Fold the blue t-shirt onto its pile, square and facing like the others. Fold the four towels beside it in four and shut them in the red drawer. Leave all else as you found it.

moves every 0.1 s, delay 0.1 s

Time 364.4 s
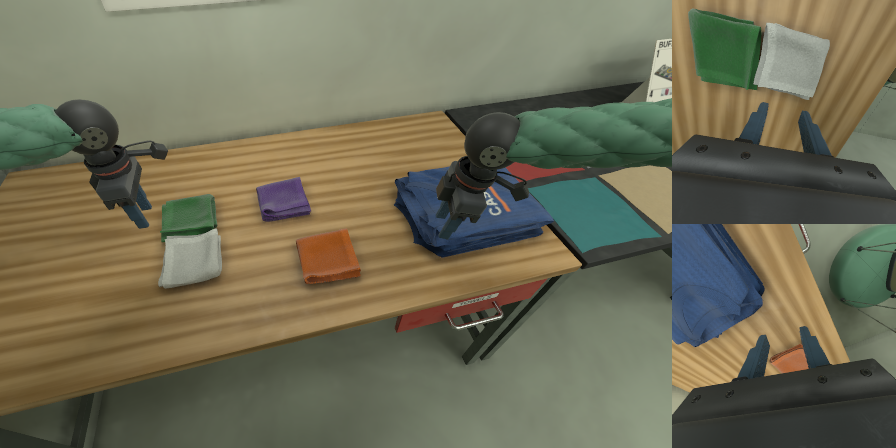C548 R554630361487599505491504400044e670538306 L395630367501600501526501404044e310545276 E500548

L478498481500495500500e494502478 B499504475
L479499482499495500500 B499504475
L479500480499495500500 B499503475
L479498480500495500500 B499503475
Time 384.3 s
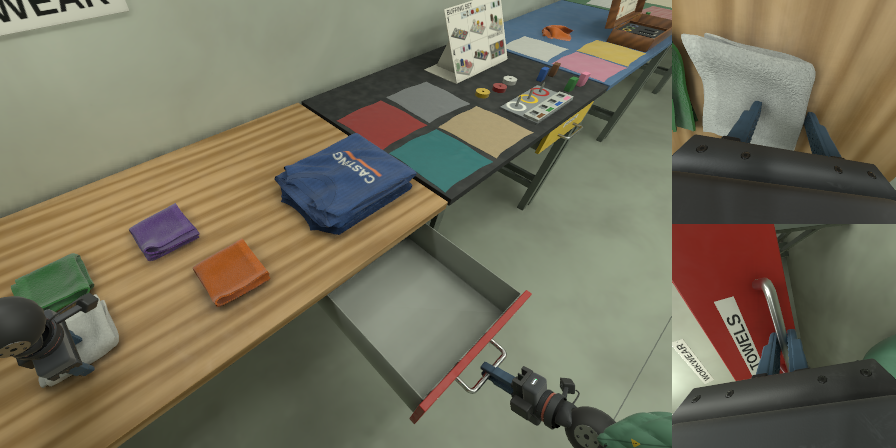C548 R586702314443546568530589464012e691580244 L368670310487598516562520424060e303554220 E500548

L502503497503500502500
L502502498503499502500
hold
hold
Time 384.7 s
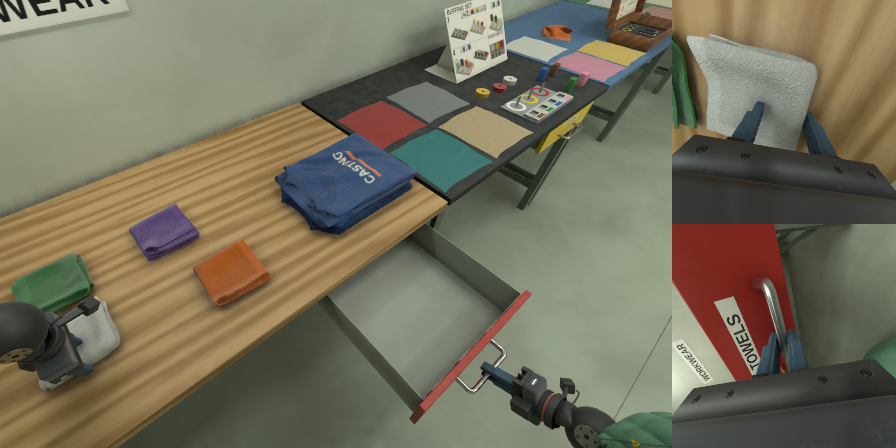C548 R586702314443546568530589464012e691580244 L369670309485597518562524425054e303554220 E500548

hold
R502500497 L502502498504500503500
R500500500 L502501498508500506496
L503501497509500507500
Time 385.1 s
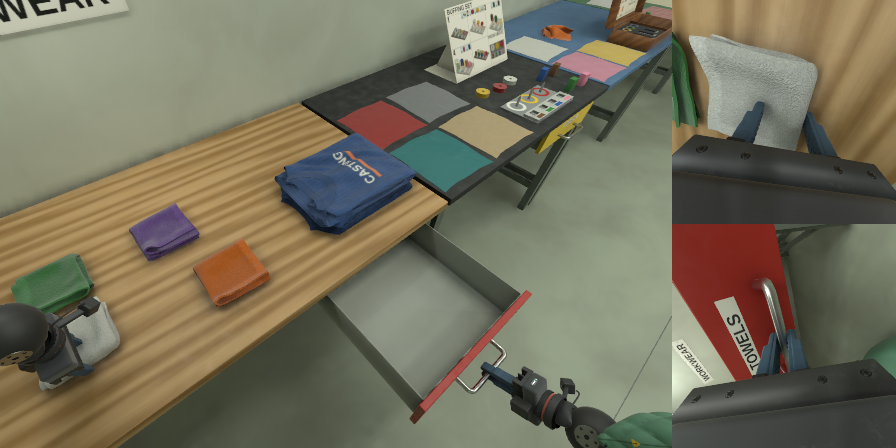C548 R586702314443546568530589464012e691580244 L369670309483597520561526425054e303554220 E500548

L503502496508500506492
R500500500 L502502497507500505500
L502502499506499504497e498499511
L502503498
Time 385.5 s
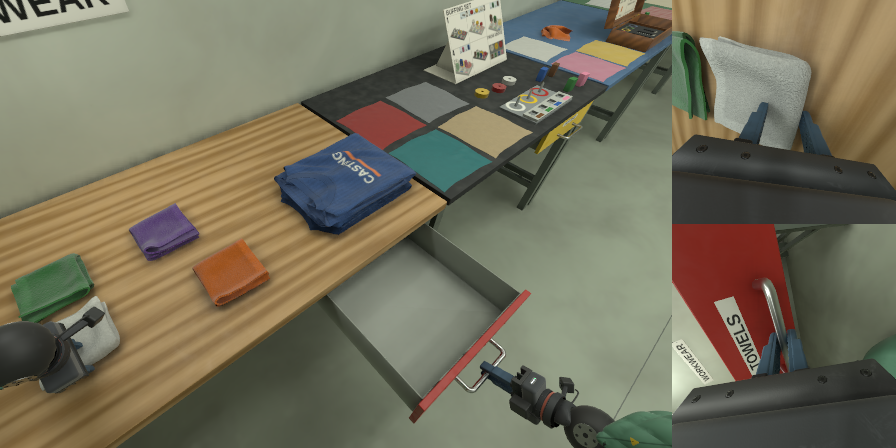C548 R586702315444547568530588464012e690581245 L370669309475592530558539429044e302554221 E500548

L501504499503500502497
L501504498
L501504499501500501497
L501505498
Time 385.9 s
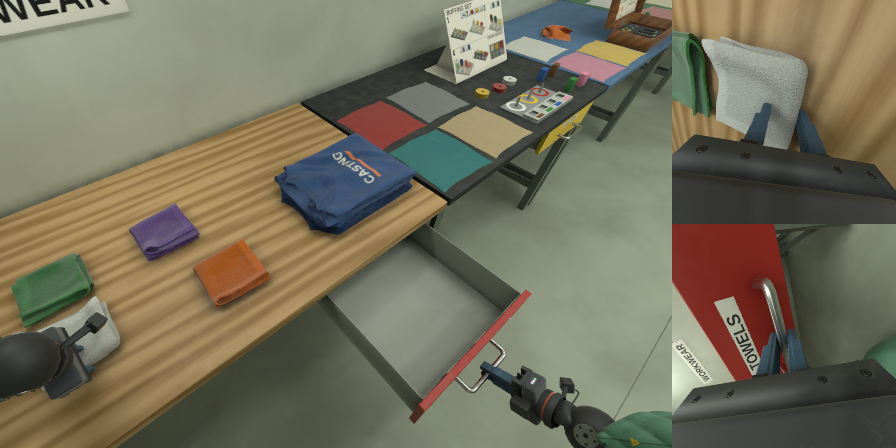C548 R586702314444547568530588464012e690580244 L370669308472590534557544430036e302554223 E500548

L501504499
hold
hold
L500505500500500499497
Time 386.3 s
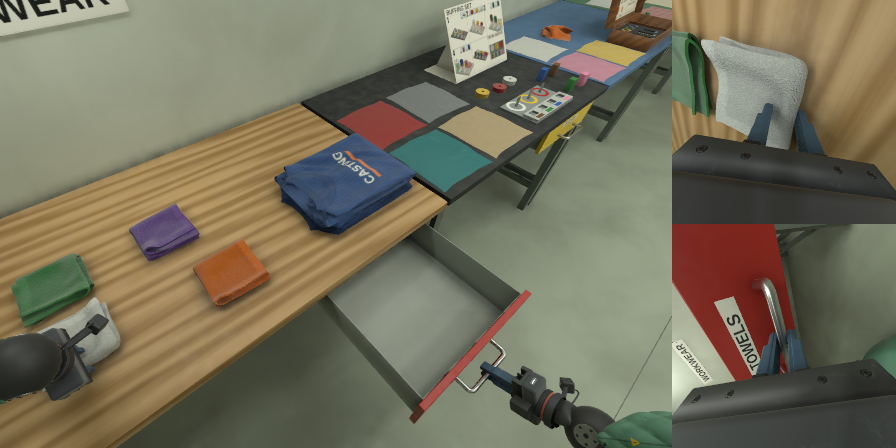C548 R586702314444547568530588464012e690580244 L371670307472590534557544430032e302554223 E500548

L499505501500500499494
L497505503
L496505504501500501495
L496505505502499502500
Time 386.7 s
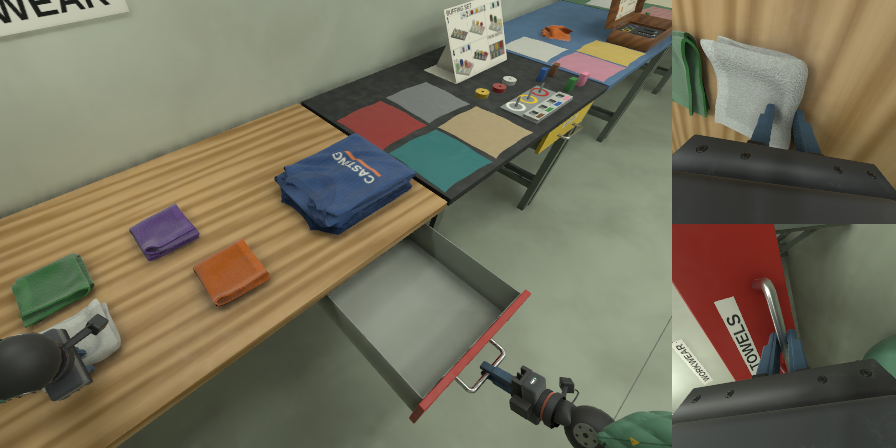C548 R585702315444547568530588464012e690581245 L371670307473590533557543430027e302554223 E500548

L496504504503499502496
L496505505503500502500
L496505504503500501495
L495505504
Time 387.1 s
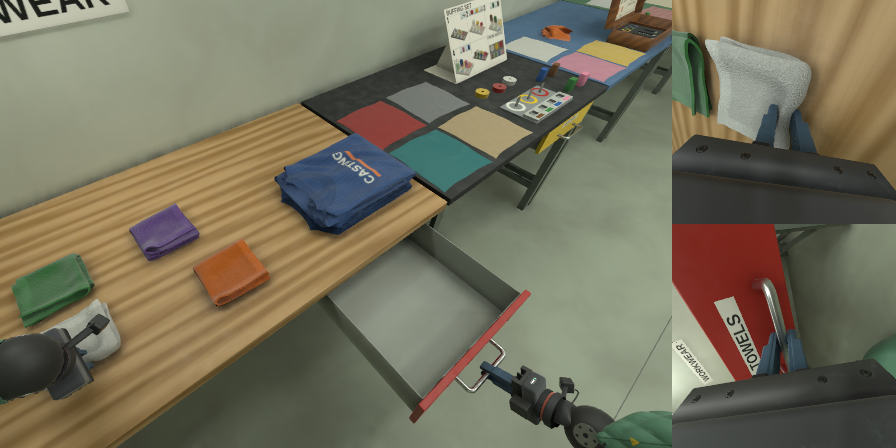C548 R585702315444547568530588464012e690581245 L370670308471589534557545431019e302554224 E500548

L496505504502500501492
hold
L497505502501500500493
L497505501500500500493
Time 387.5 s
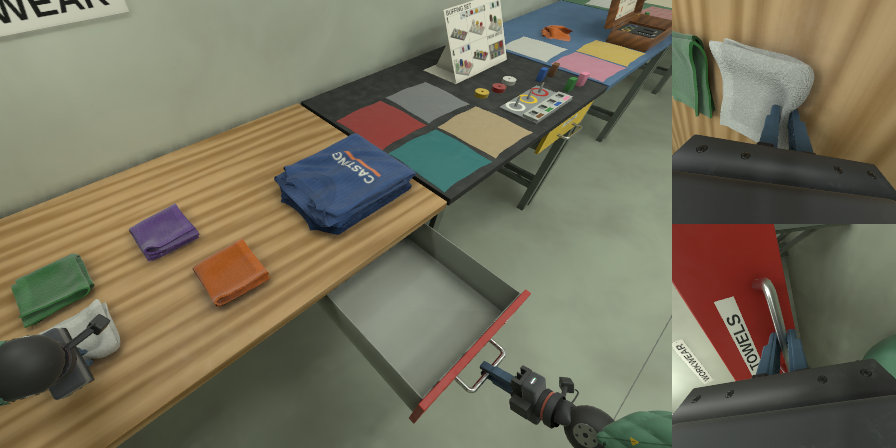C548 R585702315443547568530588464012e690581245 L370670309470588536556547432013e302554225 E500548

L497505500500500500494
L498505501500500500494
L498505501500500499494
hold
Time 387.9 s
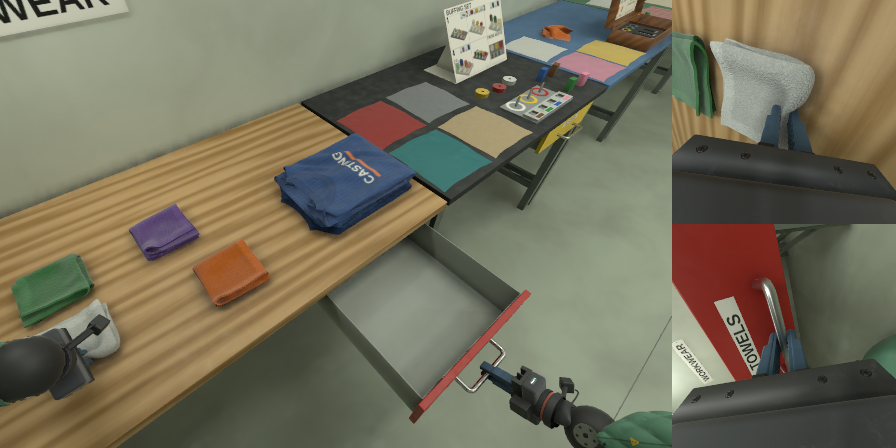C548 R585702315443547568530588464012e690581245 L370670309470588537556548432012e302555225 E500548

hold
L495497503497500498500
L492489507494500495500
L489480510491500493500
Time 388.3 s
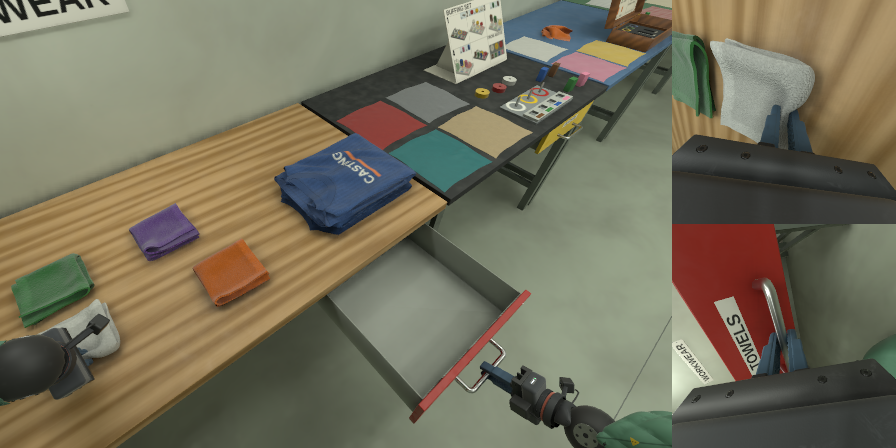C548 R585702314444547568530588464012e690580244 L369670309471589536556546431011e302554224 E500548

L489471512490500492500
L488466513489500491500
L488465514490500491500
L489465514491500492500e501500491
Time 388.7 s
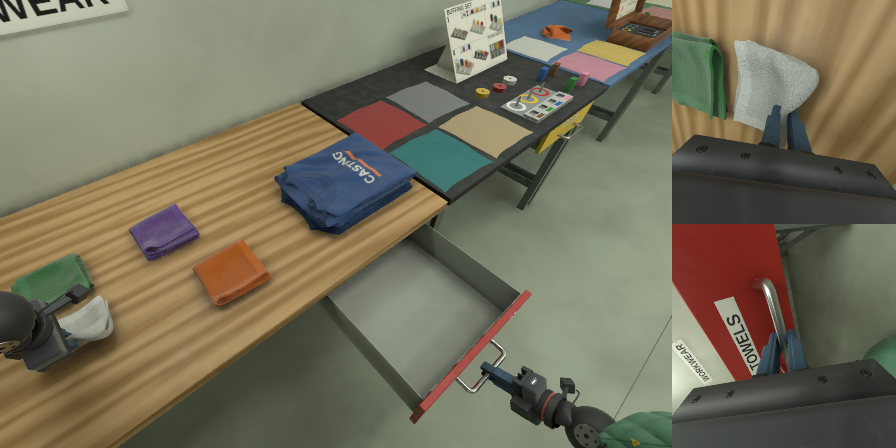C548 R586702314444547568530588464012e691580244 L365660314481595523561530426011e303551215 E500548

L490464513491500492500e500502496
L494464512491500493500e499503500
L499462512492500493500
L505461516493500494500
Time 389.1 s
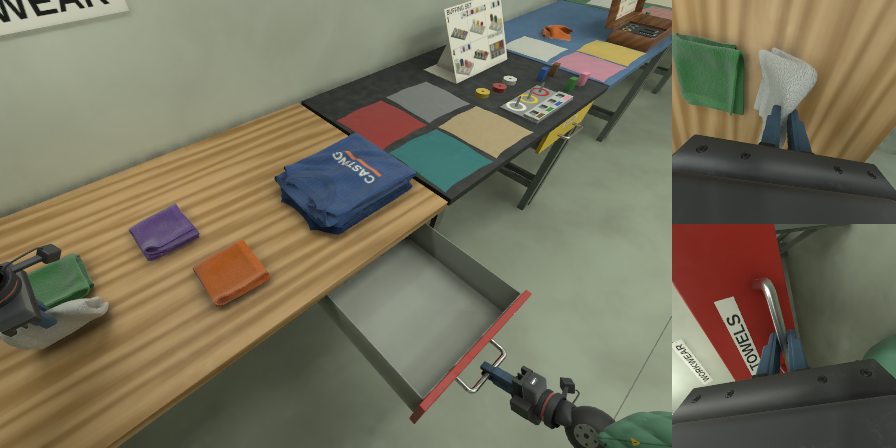C548 R586702314444547568530588464012e691580244 L361646320492599510563513423011e304551212 E500548

L510462517494500495500
L515469518495500497500
L519477518497500498500
L523486517
